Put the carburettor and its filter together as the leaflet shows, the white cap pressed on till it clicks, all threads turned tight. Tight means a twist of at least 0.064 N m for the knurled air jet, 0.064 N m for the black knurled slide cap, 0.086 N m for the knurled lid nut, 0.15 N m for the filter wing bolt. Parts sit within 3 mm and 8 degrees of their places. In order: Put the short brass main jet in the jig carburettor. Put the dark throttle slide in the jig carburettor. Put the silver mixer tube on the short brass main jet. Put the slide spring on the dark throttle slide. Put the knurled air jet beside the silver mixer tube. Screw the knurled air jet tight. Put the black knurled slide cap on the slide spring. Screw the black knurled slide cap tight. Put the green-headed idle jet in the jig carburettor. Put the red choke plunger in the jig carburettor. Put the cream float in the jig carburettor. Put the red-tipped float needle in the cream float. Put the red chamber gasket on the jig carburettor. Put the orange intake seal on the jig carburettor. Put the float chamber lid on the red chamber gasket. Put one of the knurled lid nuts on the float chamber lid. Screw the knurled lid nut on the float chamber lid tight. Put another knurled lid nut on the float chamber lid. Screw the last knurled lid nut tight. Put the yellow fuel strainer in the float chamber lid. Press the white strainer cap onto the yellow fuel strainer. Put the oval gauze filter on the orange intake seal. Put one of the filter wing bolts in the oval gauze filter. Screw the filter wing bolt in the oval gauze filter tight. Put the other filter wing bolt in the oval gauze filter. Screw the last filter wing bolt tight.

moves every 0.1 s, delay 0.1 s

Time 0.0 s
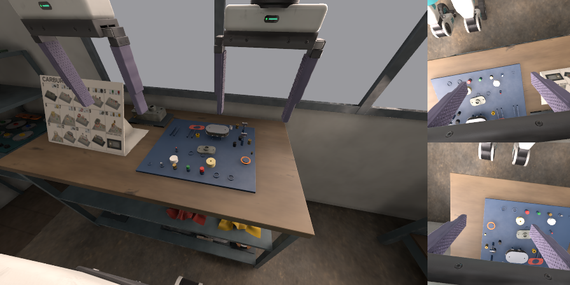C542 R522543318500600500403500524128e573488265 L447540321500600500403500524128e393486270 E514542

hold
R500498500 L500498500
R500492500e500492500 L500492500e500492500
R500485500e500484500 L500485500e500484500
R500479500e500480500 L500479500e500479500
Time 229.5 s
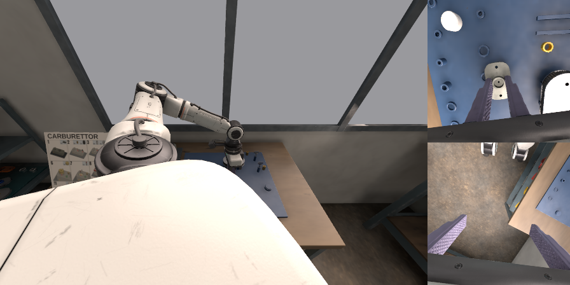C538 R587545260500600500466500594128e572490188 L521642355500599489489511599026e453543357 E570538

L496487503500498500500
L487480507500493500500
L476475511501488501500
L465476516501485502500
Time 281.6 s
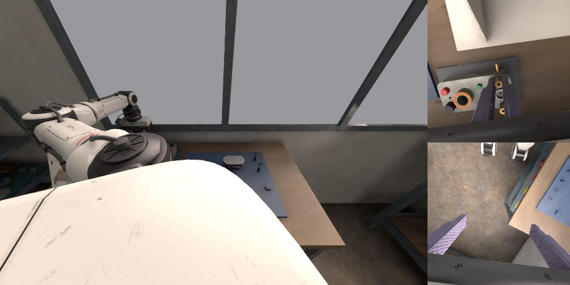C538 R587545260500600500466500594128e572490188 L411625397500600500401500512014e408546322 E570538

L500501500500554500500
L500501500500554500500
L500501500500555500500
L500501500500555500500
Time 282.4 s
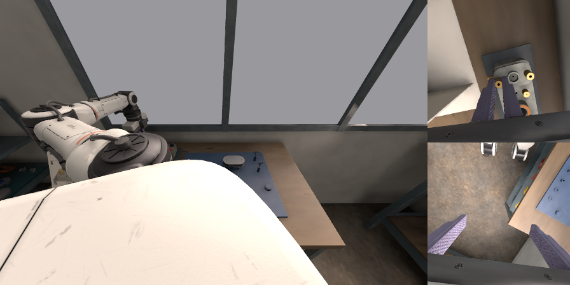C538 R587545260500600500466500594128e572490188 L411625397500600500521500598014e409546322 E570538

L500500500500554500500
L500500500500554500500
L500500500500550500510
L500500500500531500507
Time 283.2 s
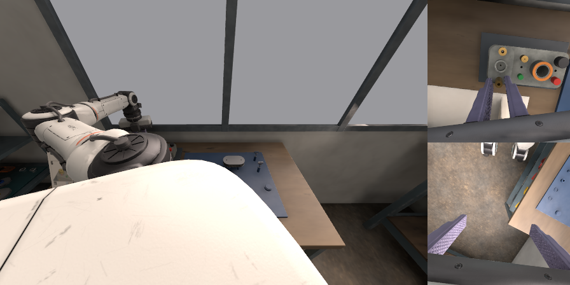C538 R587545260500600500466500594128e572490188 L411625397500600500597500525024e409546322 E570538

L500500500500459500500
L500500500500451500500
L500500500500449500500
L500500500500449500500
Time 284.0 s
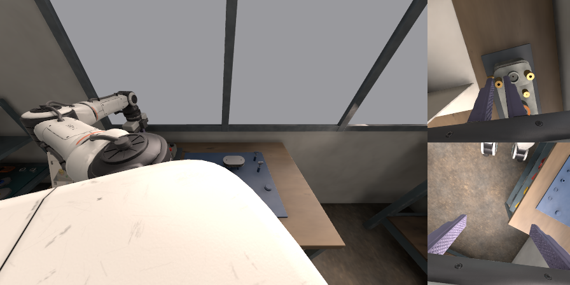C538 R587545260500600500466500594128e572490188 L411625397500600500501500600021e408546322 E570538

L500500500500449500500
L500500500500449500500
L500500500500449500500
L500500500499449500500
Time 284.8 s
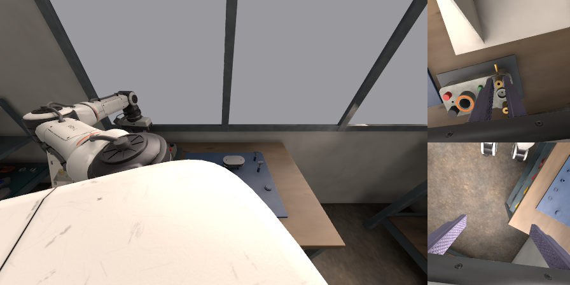C538 R587545260500600500466500594128e572490188 L411625397500600500400500502021e409546322 E570538

L500500500500449500500
L500500500500449500500e500503500
L500500500500449500500
L500500500500449500500
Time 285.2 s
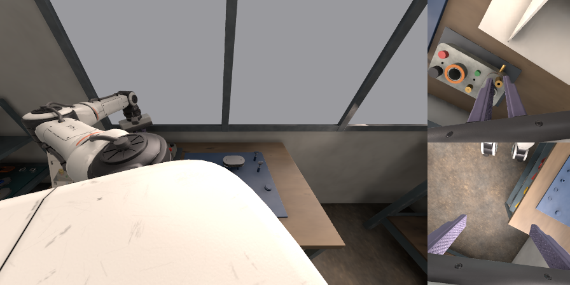C538 R587545260500600500466500594128e572490188 L411625397500600500428500431021e409547322 E570538

L500500499500449500500
L500500500500449500500
L500500500500450500500
L501501500500450500500
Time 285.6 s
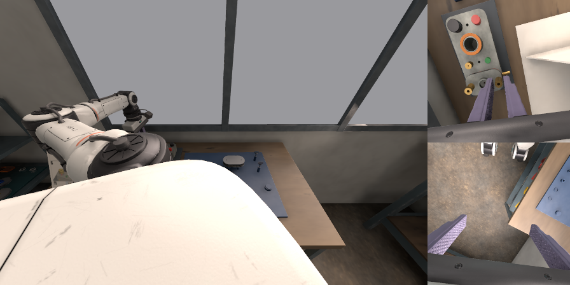C538 R587545260500600500466500594128e572490188 L411625397500600500498500400021e409547322 E570538

L500500500500449500500
L500500500500449500500e500504499
L500500500500453500500
L500500500500471500500
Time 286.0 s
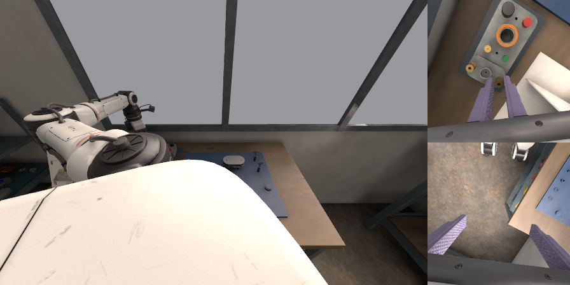C538 R587545260500600500466500594128e572490188 L411625396500600500569500427021e409548322 E570538

L500500500500490500500
hold
L500500500501500500479
hold
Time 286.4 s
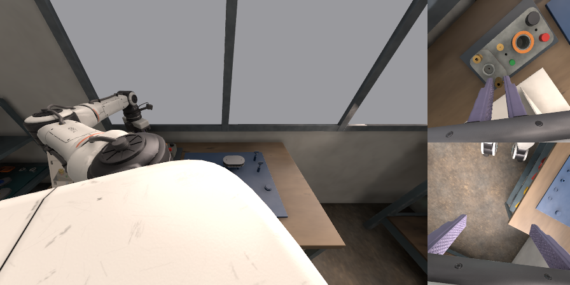C538 R587545260500600500466500594128e572490188 L411625397500600500585499448021e409548322 E570538

hold
hold
hold
hold
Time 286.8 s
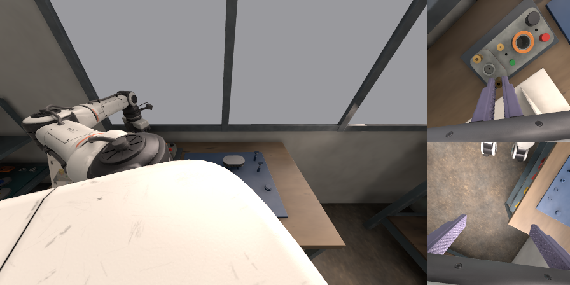C538 R587545260500600500466500594128e572490188 L411625397500600500585500448014e408548322 E570538

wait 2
L500500500499522500500
L500500500499544500500
L500500500500550500500
L500500500500551500500
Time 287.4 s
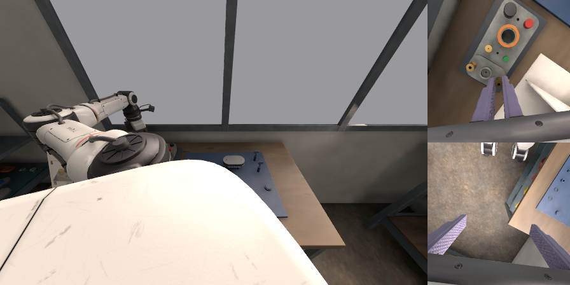C538 R587545260500600500466500594128e572490188 L411625397500600500556500417014e409548322 E570538

L500500500500551500500
L500500500500551500500
L500500500500551500500
L500500500500551500500
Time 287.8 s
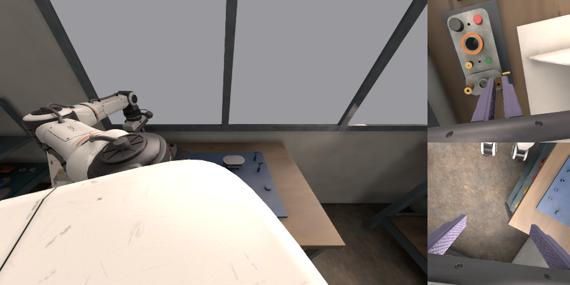C538 R587545260500600500466500594128e572490188 L411625396500600500481500402014e409547322 E570538

L500500500500550500500
L500500500500550500500
L500500500500551500500
L500500500500551500500
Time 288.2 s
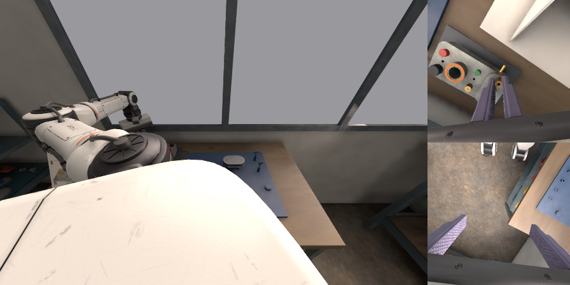C538 R587545260500600500466500594128e572490188 L411625396500600500418500443014e409546322 E570538

L500500500500551500500
L500500500500551500500
L500500500500551500500
L500500500500551500500
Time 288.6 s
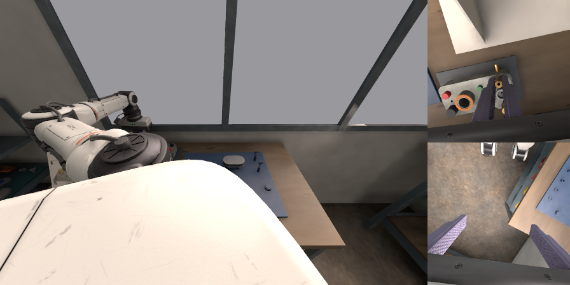C538 R587545260500600500466500594128e572490188 L411625396500600500402500518014e409546322 E570538

L500500500500551500500
L500500500500551500500
L500500500500551500500
L500500500500551500500e500504500
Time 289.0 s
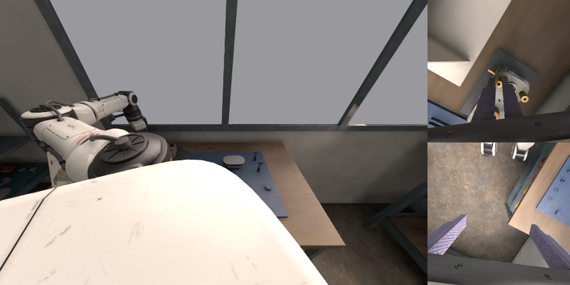C538 R587545260500600500466500594128e572490188 L411625397500600500443500582014e408546322 E570538

L500500500500550500500
L500500500500550500500
L500500500500551500500
L500500500500551500500
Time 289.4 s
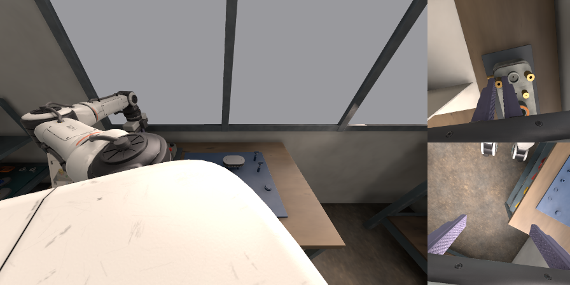C538 R587545260500600500466500594128e572490188 L411625397500600500518500598014e408546322 E570538

L500500500500551500500
L500500500500551500500
L500500500500551500500
L500500500500547500510
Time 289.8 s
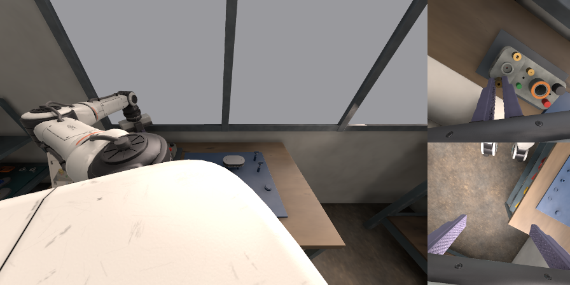C538 R587545260500600500466500594128e572490188 L411625397500600500582500557014e408546322 E570538

L500500500500529500507
L500500500500510500500
hold
L500500500500496500500
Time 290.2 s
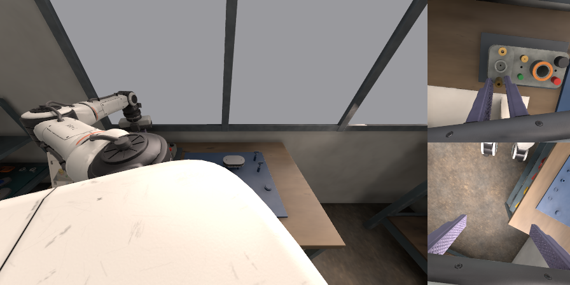C538 R587545260500600500466500594128e572490188 L411625396500600500597500524024e408546322 E570538

L500500500500478500500
L500500500500459500500
L500500500500451500500
L500500500500449500500
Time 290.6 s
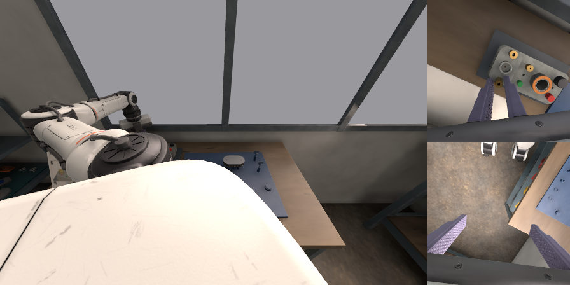C538 R587545260500600500466500594128e572490188 L411625397500600500578500562021e408546322 E570538

L500500500500449500500e500503500
L500500500500449500500
L500500500500449500500
L500500500500449500500
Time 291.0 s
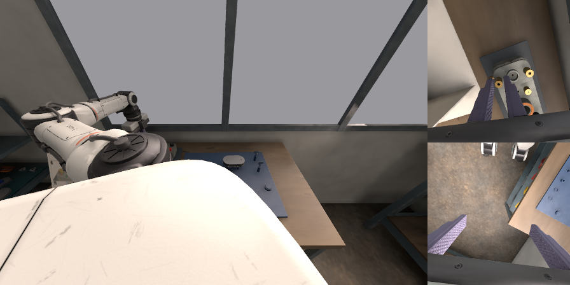C538 R587545260500600500466500594128e572490188 L411625397500600500511500599021e408546322 E570538

L500500500500449500500
L500500500499449500500
L500500500499450500500
L500500500500450500500
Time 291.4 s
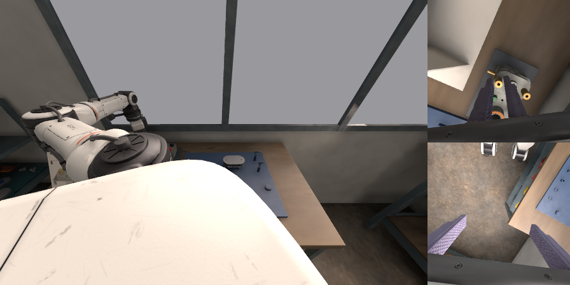C538 R587545260500600500466500594128e572490188 L411625397500600500438500578021e409546322 E570538

L500500500500449500500
L500500500500449500500e500504499
L500500500500449500500
L500500500500449500500
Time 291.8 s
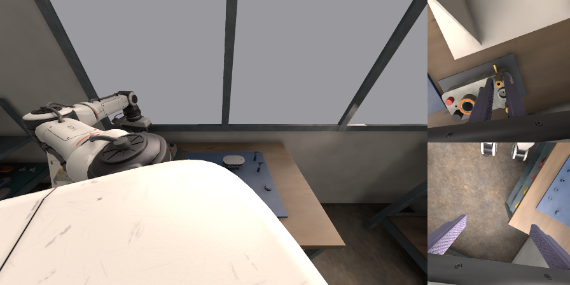C538 R587545260500600500466500594128e572490188 L411625397500600500401500512021e409547322 E570538

L500500500500449500500
L500500500500449500500
L500500500500450500500
L500500500500450500500
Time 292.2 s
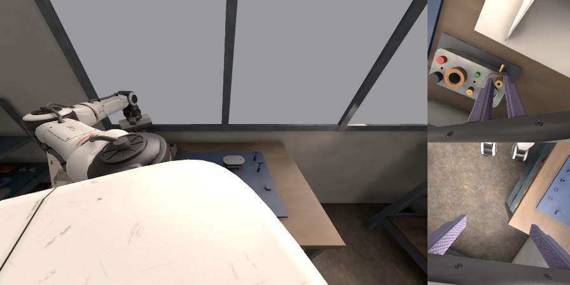C538 R587545260500600500466500594128e572490188 L411625397500600500421500438021e409547322 E570538

L500500500500449500500
L500500500500449500500
L500500500500449500500
L500500500500449500500
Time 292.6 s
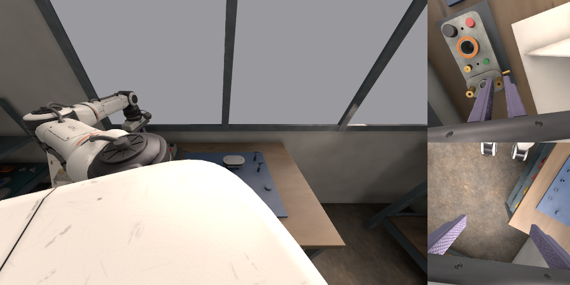C538 R587545260500600500466500594128e572490188 L411625397500600500488500401021e409547322 E570538

L500500500500449500500e500505498
L500500500500449500500
L500500500500449500500
L500500500500453500500
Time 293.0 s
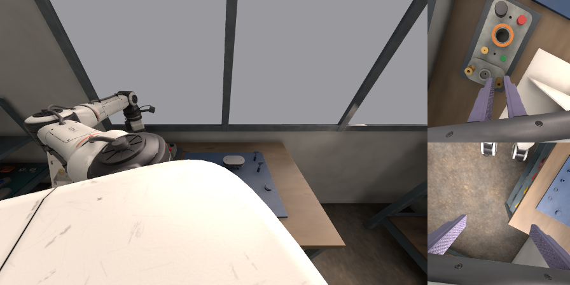C538 R587545260500600500466500594128e572490188 L411625397500600500562500421021e409548322 E570538

L500500500500471500500
hold
hold
L500500500500500500479
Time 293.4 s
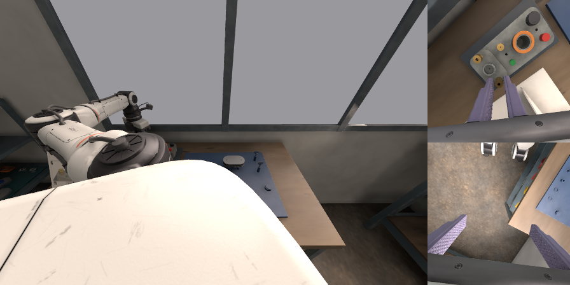C538 R587545260500600500466500594128e572490188 L411625397500600500585500448021e409548322 E570538

hold
hold
hold
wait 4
L500500500501522500500
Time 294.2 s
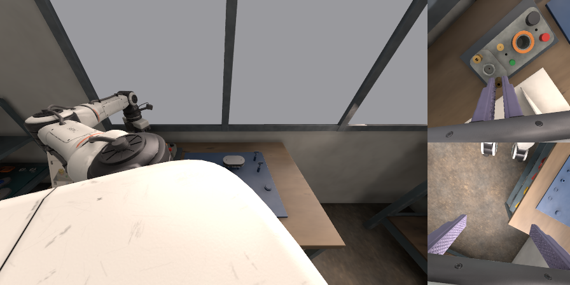C538 R587545260500600500466500594128e572490188 L411625397500600499585500448014e409548322 E570538

L500500500501544500500
L500500500500550500500
L500500500500550500500
L500500500500551500500
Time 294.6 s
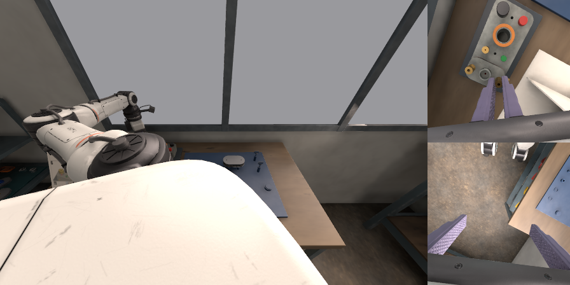C538 R587545260500600500466500594128e572490188 L411625397500600500548500412014e409548322 E570538

L500500500500551500500
L500500500500551500500
L500500500500551500500
L500500500500551500500
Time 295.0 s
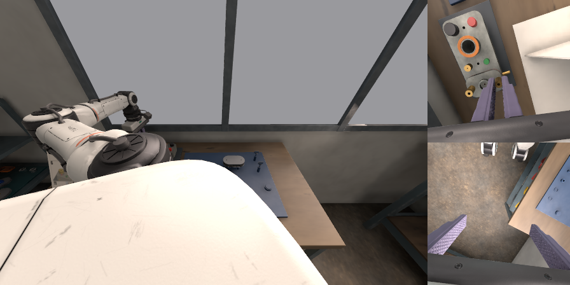C538 R587545260500600500466500594128e572490188 L411625396500600500472500404014e409547322 E570538

L500500500500551500500
L500500500500551500500
L500500500500551500500
L500500500500551500500
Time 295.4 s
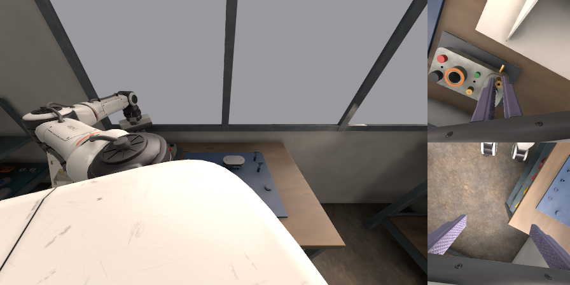C538 R587545260500600500466500594128e572490188 L411625396500600500412500452014e409547322 E570538

L500500500500551500500
L500500500500550500500
L500500500500550500500
L500500500500551500500
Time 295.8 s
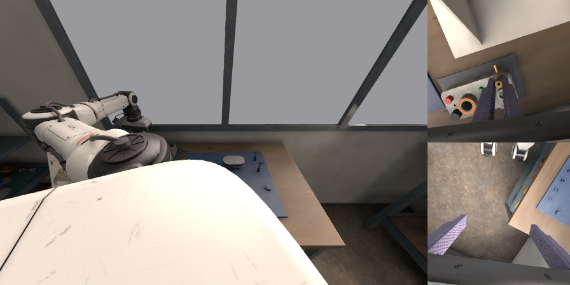C538 R587545260500600500466500594128e572490188 L411625396500600500404500528014e409546322 E570538

L500500500500551500500
L500500500500551500500
L500500500500551500500
L500500500500551500500
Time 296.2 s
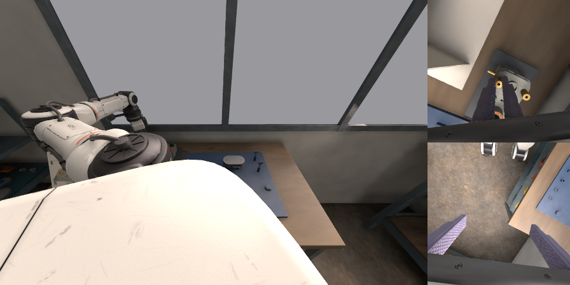C538 R587545260500600500466500594128e572490188 L411625396500600500451500587014e409546322 E570538

L500500500500551500500e500504500
L500500500500551500500
L500500500500551500500
L500500500500551500500
